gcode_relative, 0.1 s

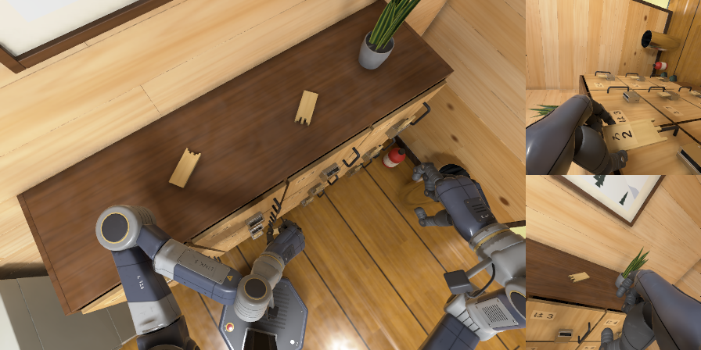R 510 -182 1500, 30 26 -92, 86 34 38, 34, tips 16 13 110, 15 80 111, 6 44 74, -10 40 66, -22 39 60. L 414 50 1278, 56 32 -76, -49 87 0, 25, tips 15 -19 124, 15 -74 125, 6 -45 63, -10 -43 56, -22 -42 51. Camera 326 88 2035, 28 5 -96, 21 -98 1

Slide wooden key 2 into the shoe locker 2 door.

T1 G91 G1 X0.0 Y0.0 Z0.0 A0.0 B0.0 C0.0 S33.8
T2 G91 G1 X-3.3 Y8.9 Z4.1 A0.7 B-0.7 C3.9 S9.5
